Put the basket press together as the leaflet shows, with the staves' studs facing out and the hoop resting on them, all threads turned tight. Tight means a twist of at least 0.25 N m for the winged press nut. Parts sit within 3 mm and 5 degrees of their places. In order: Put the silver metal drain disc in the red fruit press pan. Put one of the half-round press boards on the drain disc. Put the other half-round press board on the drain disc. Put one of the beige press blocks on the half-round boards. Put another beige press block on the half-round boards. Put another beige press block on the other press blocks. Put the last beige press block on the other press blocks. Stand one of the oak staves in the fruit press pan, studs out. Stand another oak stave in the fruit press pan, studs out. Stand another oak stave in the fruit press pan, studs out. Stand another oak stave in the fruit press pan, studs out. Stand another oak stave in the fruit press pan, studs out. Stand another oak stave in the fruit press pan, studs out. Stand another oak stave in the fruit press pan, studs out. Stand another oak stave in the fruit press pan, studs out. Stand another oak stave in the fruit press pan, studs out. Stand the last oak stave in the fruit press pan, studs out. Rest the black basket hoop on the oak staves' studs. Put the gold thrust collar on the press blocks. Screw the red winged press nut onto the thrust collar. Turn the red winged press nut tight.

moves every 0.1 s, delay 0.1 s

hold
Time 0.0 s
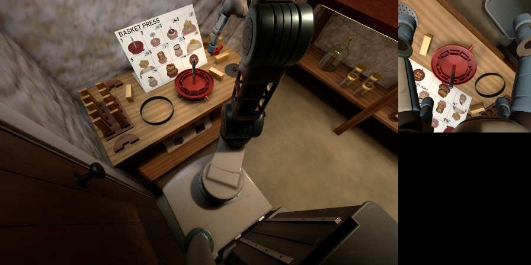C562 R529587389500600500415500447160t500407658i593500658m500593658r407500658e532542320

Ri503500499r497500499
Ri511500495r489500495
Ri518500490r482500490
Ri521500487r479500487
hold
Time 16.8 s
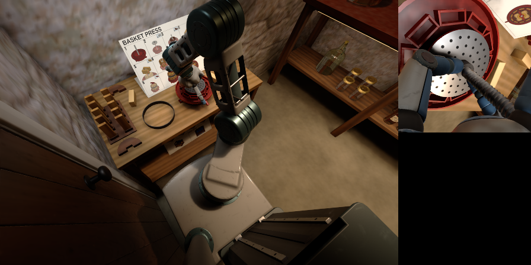C562 R492658409516585550587464533015t500484654i623500638m500518655r377500638e508549340

R500520503t500516492
R500518504
hold
R500507504
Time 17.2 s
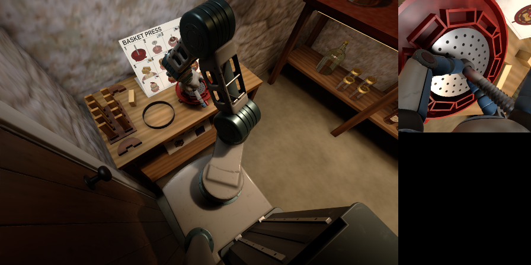C562 R492664409517585550587463533014t500484654i623500638m500518655r377500638e504551342

Rt500517490
hold
R500505504500500499500t500515492m500471481
Rt500506497i501500499m500487493r499500499
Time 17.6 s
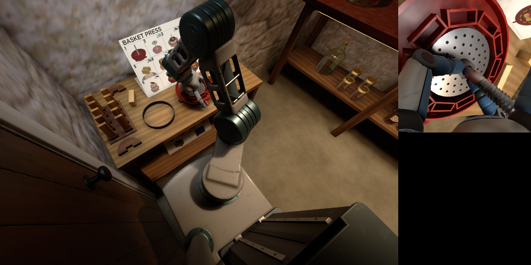C562 R492664408517585550587463533014t500485654i623500638m500518655r377500638e504551343

Rt500499501i501500500m500501500r499500500
R500498504i501500500r499500500
R500487504i499500500r501500500
R501480502i501500499r499500499
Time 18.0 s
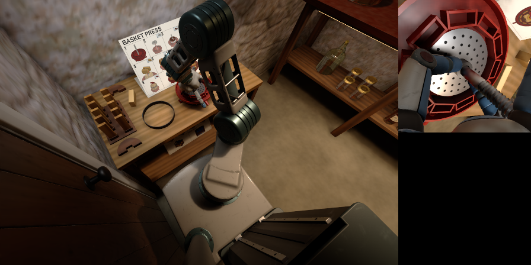C562 R492663408517585550587463533020t500482655i624500638m500521656r376500638e504552342

R501479500500500500500t500501499i501500499r499500499
R501481496499500500500i499500500r501500500
R501483492498500500500r502500501
R501489493498500500500m500498499
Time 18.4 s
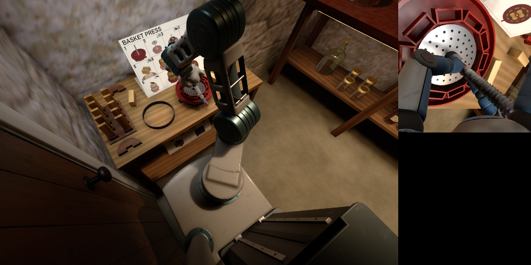C562 R492655408517585550587463534017t500483654i624500638m500520655r376500638e508548338

hold
Rm500499500
hold
hold
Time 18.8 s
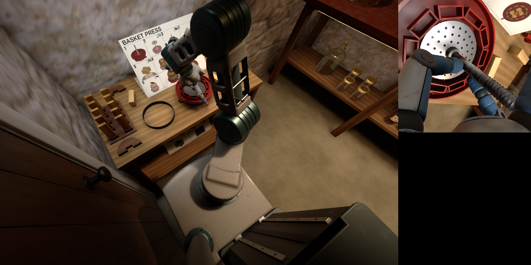C562 R492653407517586549587463534016t500483654i621500640m500519655r378500639e511547336

Rt500483503i491500507m500510502r509500508
Rt500478505i488500509m500509501r513500510
Rt500471507i485500510m500509501r515500510
Rt500471504i485500509m500510501r514500509
Rt500473501i484500508m500511501r512500507
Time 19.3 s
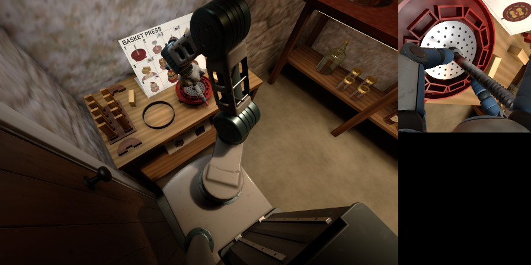C562 R492653407517586549587463534047t500461660i610500648m500527656r389500648e510547336

Rt500477498i484500507m500511501r511500505
Rt500479496i484500507m500511501r507500503
Ri483500506m500511501r505500502
Ri483500505m500511500r505500501
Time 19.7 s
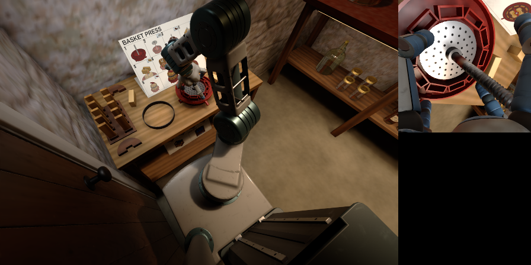C562 R492653407517586549587463534091t500429660i592500657m500539657r403500655e510547336

Ri487500503m500509499r505500501
Ri490500501m500505500r505500501
Ri493500500r506500501
Ri494500500m500501500r506500501
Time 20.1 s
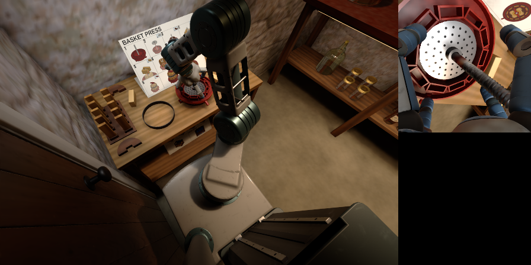C562 R492653407517586549587463534110t500422658i575500662m500550657r408500656e510547336

R496499493499500500500i494500500r506500501
R488499481496499499500i494500500r506500501
R478499468493497498500i494500499r506500500
R470500457491495498500i495500499r505500500
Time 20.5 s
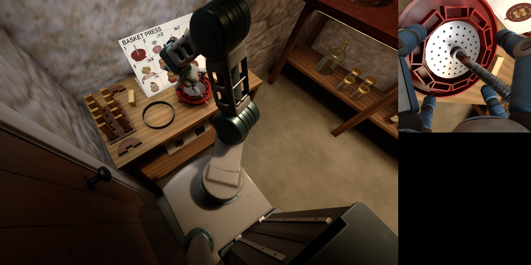C562 R490653403517587547586464535110t500422658i567500661m500551657r415500657e510546334

R465501452489492497500i495500499r504500500
R463503451488488496500i494500499
R460505452488485496500i494500499
R460506452489482496500i494500499
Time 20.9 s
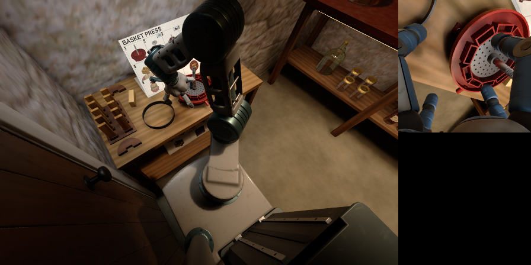C562 R475654381516592535578467553111t500422658i560500660m500551657r421500657e504544328

R460507452490481497500i495500498
R461508451491480499500i495500498
R461508451491481500500i496500498
R461508452491481500500
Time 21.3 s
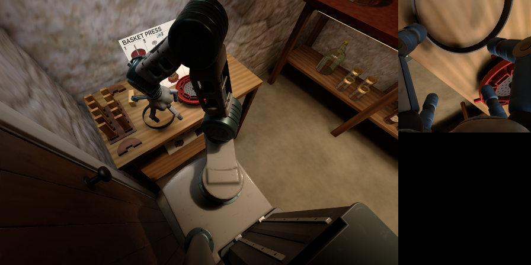C562 R460656363512596527561471574111t500422658i554500658m500551657r421500657e499544325

R460509453491482500500e479507495
R458510455490483500500
R456510460490484501500
R450511466490485502500
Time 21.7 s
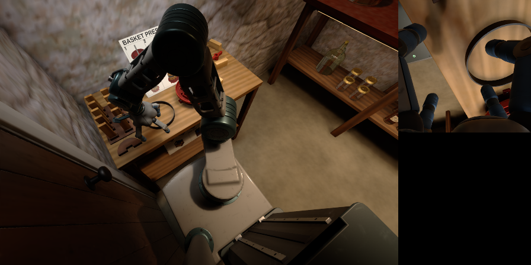C562 R443660343507598517539481590111t500422658i551500657m500551657r421500657e490547322

R449511472490487502500
R452511480491489502500
R460513487493491502500
R470514493495494502500
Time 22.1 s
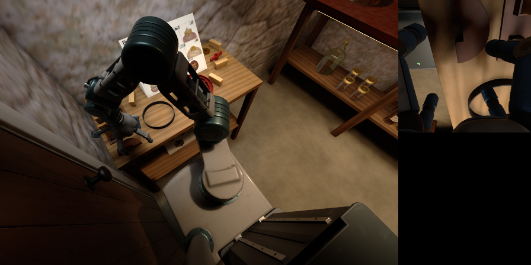C562 R421666329503600504519496598111t500422658i551500657m500551657r421500657e471553322

R481511497497497502500
R492506499
R498502500499500501500
hold
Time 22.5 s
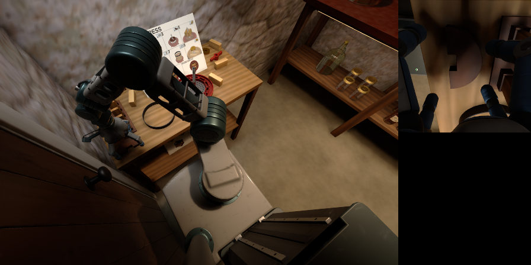C562 R414670327502600500515500599111t500422658i551500657m500551657r421500657e466556322

hold
R501508501
R501517501
R501520501
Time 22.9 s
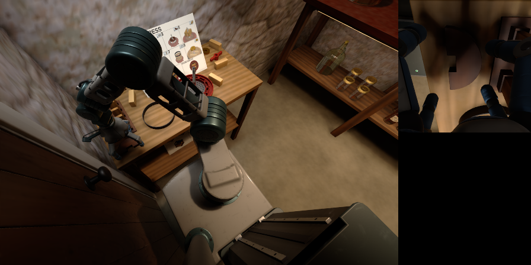C562 R414671327501600499515500599111t500422658i551500657m500551657r421500657e466557323

R500517500
R500510500
R500504500
Ri501500501
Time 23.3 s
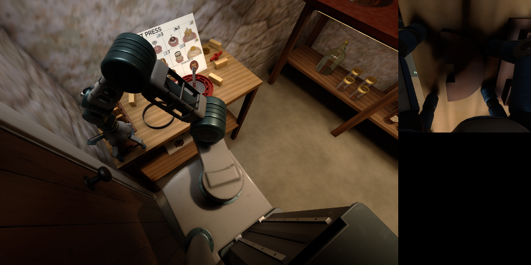C562 R414678328501600499515500599111t500422658i551500657m500551657r421500657e462560323

hold
Ri502500502
Ri501500501m500493502
Ri489500500m500494502
Ri494500502m500494502
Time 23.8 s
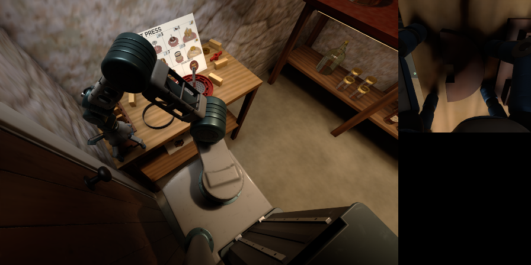C562 R414677328500600500515500599109t500422658i550500658m500550658r421500657e462559323

Ri494500502m500494502
R501502499499500500500i494500502m500494502
R501503499i494500502m500494502
Ri494500502m500494502
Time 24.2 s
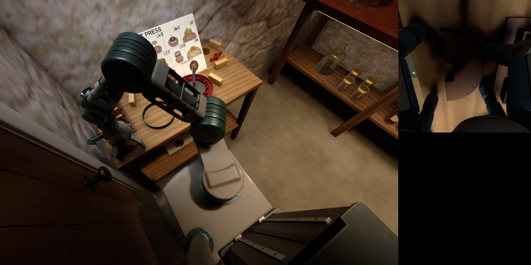C562 R414677328500600501516499599107t500422658i542500660m500547661r421500657e463559323

Ri493500502m500494502
Rm500493502
Ri492500501m500491501
Ri491500500
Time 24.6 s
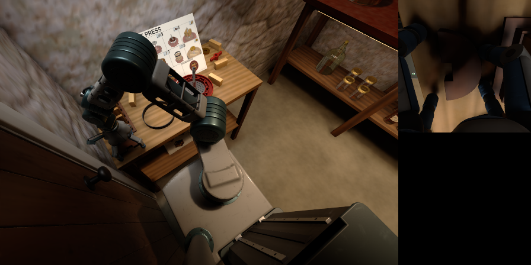C562 R414676328500600501516499599105t500422658i539500663m500546663r421500657e463559323

hold
Rm500493500
Ri495500499m500494500
Ri496500500
Ri498500500m499495500
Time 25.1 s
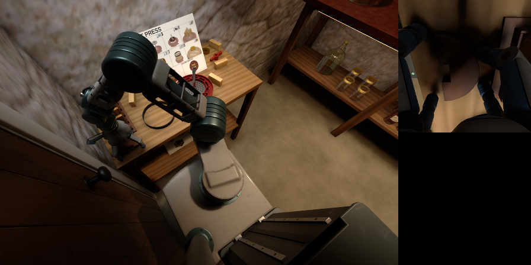C562 R414676328500600502516499599104t500422658i535500663m500544664r421500657e463559322

Ri498499501m499495500
Ri494500500m500493499
hold
hold
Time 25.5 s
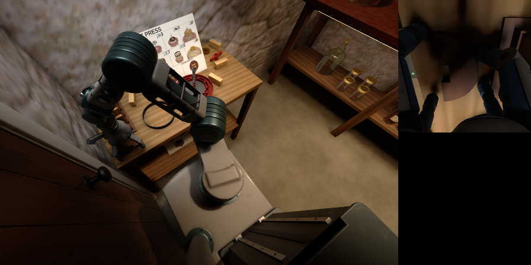C562 R413676328499600501516499599103t500422658i534500664m500543664r421500657e463559322

Ri496500500m500495500
hold
Ri495500499m500493500
hold
hold
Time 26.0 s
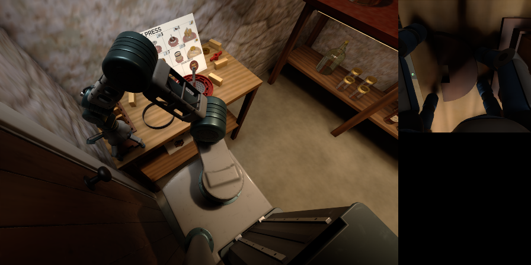C562 R413676328499600501516499599101t500422658i533500664m500542664r421500657e463559323

Ri496500499
Ri495500499
Ri494500500
hold
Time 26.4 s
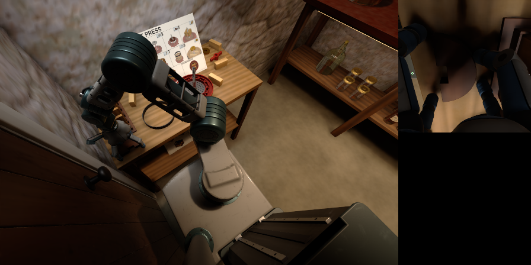C562 R413676328500600502515498599101t500422658i529500663m500542664r421500657e463559322

Ri498500500
Ri501500499m500500499
Ri507500499m500501498
hold
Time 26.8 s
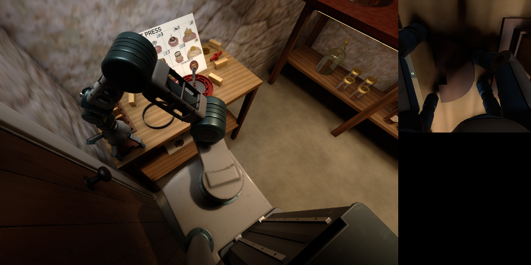C562 R413676328499600502515498599101t500422658i528500663m500542664r421500657e463559322

Ri507500499
Ri507500499
Ri507500499
Ri507500499
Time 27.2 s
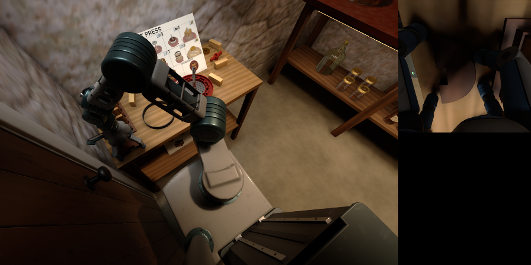C562 R414677328500600501515499599103t500422658i533500661m500543662r421500657e463559322

Ri500500498m500499500
Ri495500497
Ri493500498
hold
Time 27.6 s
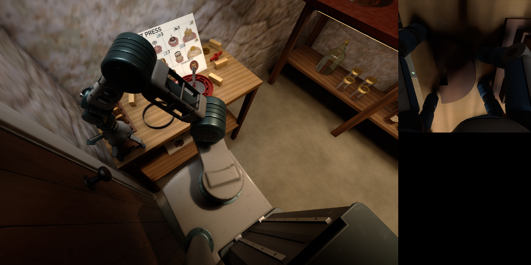C562 R414677328500600501515499599103t500422658i535500659m500543662r421500657e463559322

hold
R502502501
R502499503
R502499506
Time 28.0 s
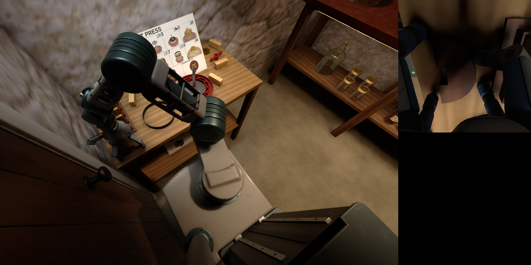C562 R414677328501600501515499599102t500422658i531500658m500542662r421500657e463559322

R501499506m500501499
R500500504
R500501501
R501502500
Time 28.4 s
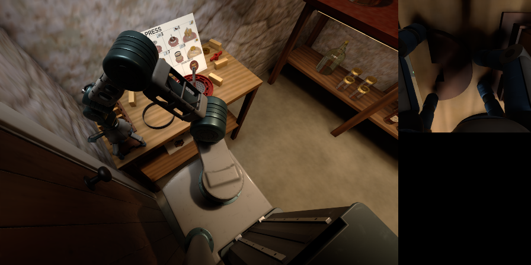C562 R414676330501600500515500599102t500422658i530500658m500543661r421500657e463559324

R501502500
R500502500
R500503500m500500499
hold
hold
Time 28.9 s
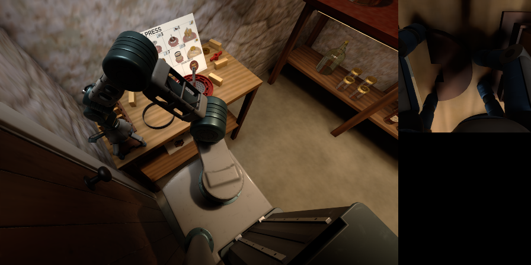C562 R414677330501600500515500599102t500422658i530500658m500542660r421500657e463559324

Rm500500499
hold
Rm500500499
R500500499m500500499
R499498499499499500500m500500499
R499497499m500500499
hold
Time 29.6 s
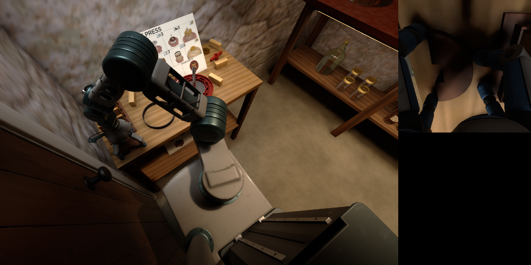C562 R414677330501600499514501599102t500422658i530500658m500542658r421500657e463559324

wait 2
Ri493500501m500494502
hold
Ri493500501m500494502
Ri492500499m500494502
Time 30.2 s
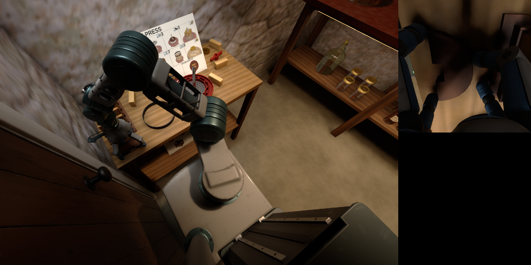C562 R414677330501600499514501599098t500422658i526500659m500539659r421500657e463559324

Ri491500499m500493501
Ri490500498m500492501
Ri490500498m500490499r502500500
Ri488500496m500489498r503500501
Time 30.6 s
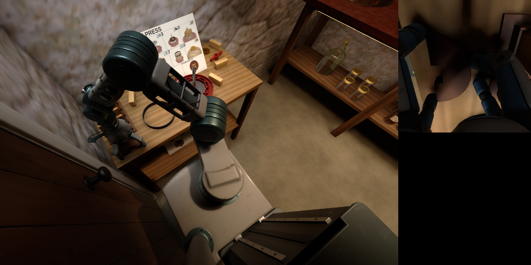C562 R414677330501600499514501599091t500421657i520500659m500531660r420500657e463559324

Ri486500494m500489497r506500501
Ri491500495m500491498
Ri500500498r501500500
Ri509500502r499500500
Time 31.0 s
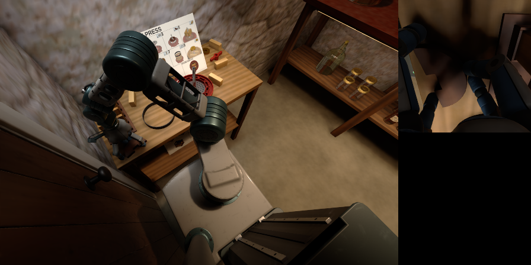C562 R414677330501600499514501599079t500421657i508500655m500519658r423500658e463559324

Ri511500503r497500500
Ri507500503r498500500
Ri501500501
hold
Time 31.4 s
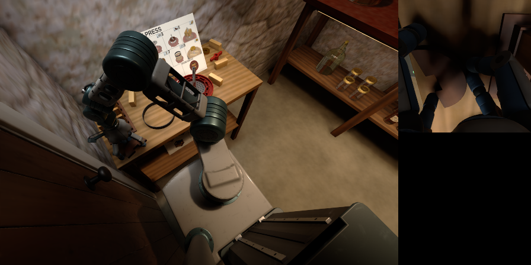C562 R414677330501600499514501599076t500421657i517500657m500516658r421500658e463559324

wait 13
Rt500494501i507500500m500507499r495500500
hold
Rt500494501i507500500m500507500r495500500
Rt500492499i508500500m500508500r495500500
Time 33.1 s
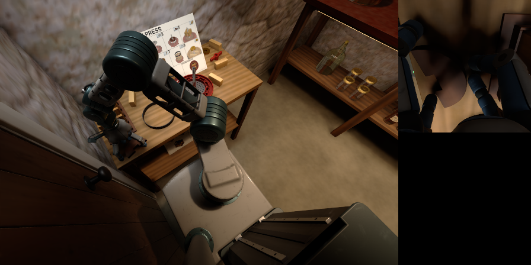C562 R414677330501600499514501599087t500415658i521500657m500522657r417500658e463559324

Rt500494499
Rm500504500
hold
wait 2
R500495500
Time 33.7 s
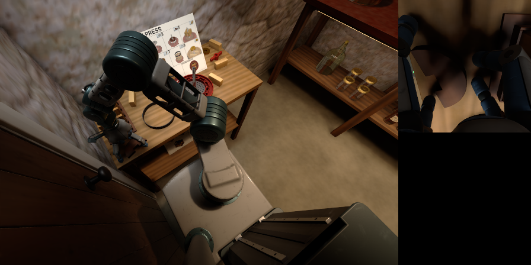C562 R414677330501600499514501599100t500409658i528500657m500528657r413500658e463559324

R500490500
R501489500500499500500
R501491500500497500500
R503494499500491500500
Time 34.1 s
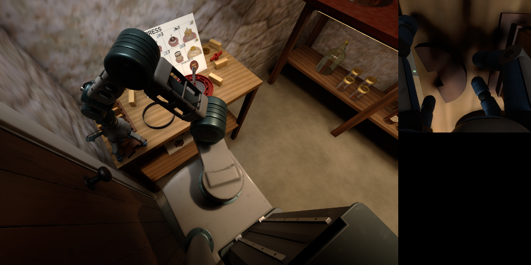C562 R414673330501600499514501599100t500409658i528500657m500528657r413500658e465558324

R505496499500485500500
R505500499500483500500
R505503499500484500500
R504506499500489500500
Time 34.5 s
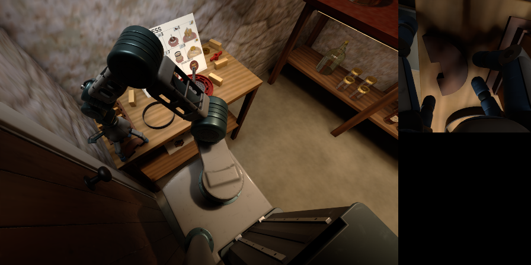C562 R416672329501600499496501600100t500409657i528500657m500528657r413500658e467556324

R502507500500495500500
R500510500
R500510500
R500507500
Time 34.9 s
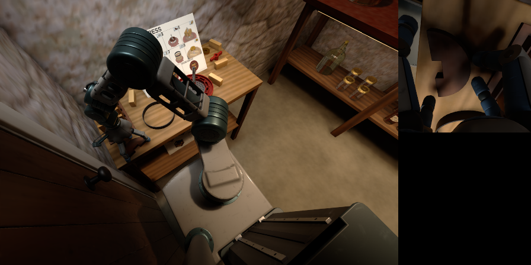C562 R417676329501600499486501599100t500409657i528500657m500528657r413500658e465558324

hold
hold
hold
Rt500507500i493500501m500493501r503500500
hold
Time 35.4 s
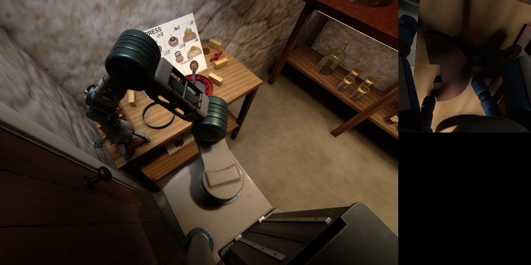C562 R417677329501600499486501599100t500409658i528500657m500528657r413500658e465558324

Rt500508500i493500500m500493500r503500500
Rt500509500r504500500
Rr504500500
Rt500506500i498500500r504500500
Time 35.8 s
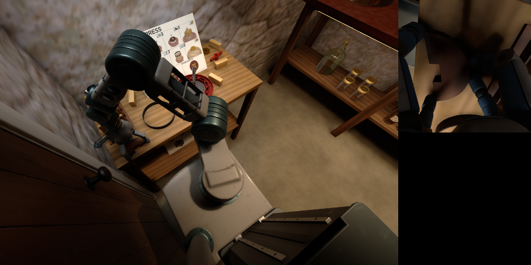C562 R417677329501600499486501599081t500421658i521500658m500521658r417500658e465558324

Rt500506499i497500499m500497499r504500499
Rt500507500i495500498m500496499
Rt500507500i494500498m500494498r505500500
Rt500506501i493500497m500493498r509500501
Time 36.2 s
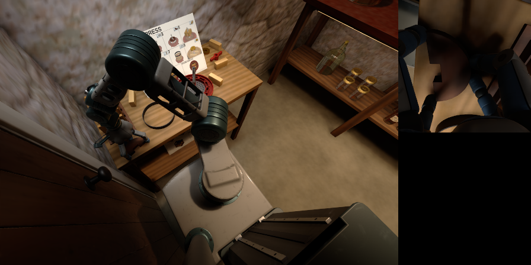C562 R417677329501600499486501599078t500424657i521500658m500521658r418500656e465558324

Rt500505502i491500496m500492497r513500502
hold
hold
R503490500500498500500t500499500i498500499m500499499r505500501
R507481501500496500500i497500499r508500502
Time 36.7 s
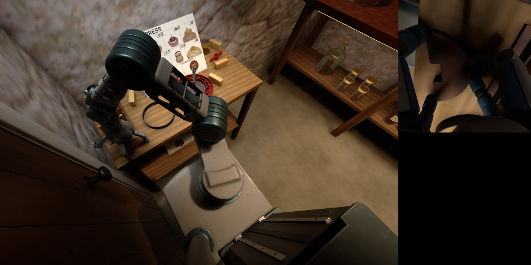C562 R417677329501600499486501599078t500424658i521500658m500521658r420500657e465558324

R520479505500490501500t500499500i496500498m500497498r511500503
R534483509501482501500i493500497m500496497r513500503
R547486514502472501500t500501500i491500496m500494497r515500502
R555488519502465500500t500503500i489500495m500493497
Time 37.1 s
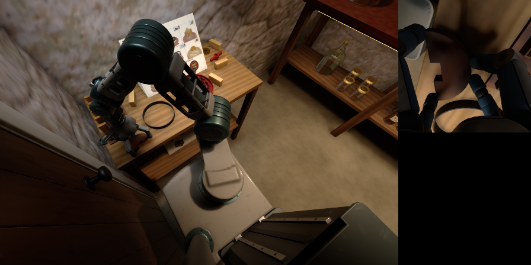C562 R425669331499600500471500596081t500422657i522500658m500522658r422500658e476553324

R556489526502461500500
R554489532501457500500
R550489537501455499500
R547490540501455498500
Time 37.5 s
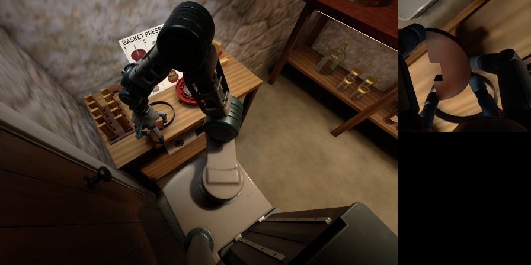C562 R447664342497600502425497566081t500422657i522500658m500521657r424500658e497547327

R546490541502456498500
R547490541502457499500
R550491539502459498500
R551492537502461498500
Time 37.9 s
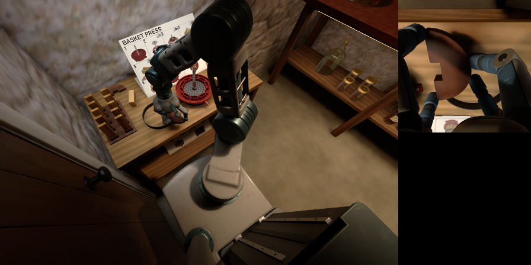C562 R467660359497600503400497508081t500422657i522500658m500521657r424500658e513545329

R550493537502461498500
R549494538502460498500
R543496541503456498500e521506510
R534498543503453498500e516509515
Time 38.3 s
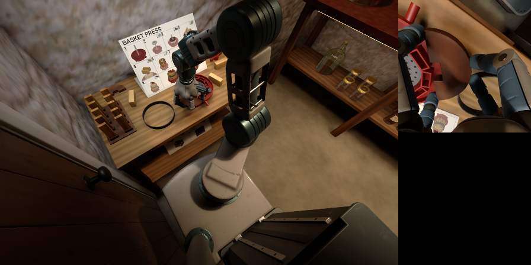C562 R488657375497600503412499452081t500422657i522500658m500521657r424500658e525545331

R524499543503452499500
R514502541504454499500
R507505534504463499500
R504507523503475499500
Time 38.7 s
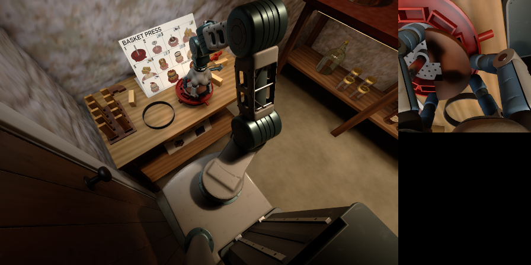C562 R499657395495600505468503405081t500422657i522500658m500521657r424500658e529550341

R501505512502487500500
R499502504501495500500
hold
hold
